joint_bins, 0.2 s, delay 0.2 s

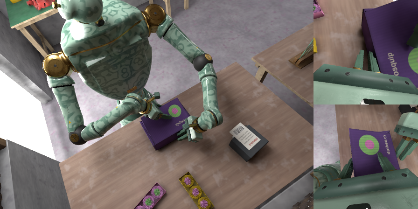R joints 55 20 -70 118 -156 84 -33, 380 77 111, 15 61 -78, 98 -1 18, 69. L joints 64 24 -62 66 -112 98 -114, 514 75 60, -28 -60 -75, -90 43 0, 14. Torso joints 315. Base. Camera 811 -92 945, -50 16 -85, 51 85 -14

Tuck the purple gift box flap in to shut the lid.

127 129 129 128 130 127 127 157 128 128 128 128 128 128 128 33 128 128 128 128
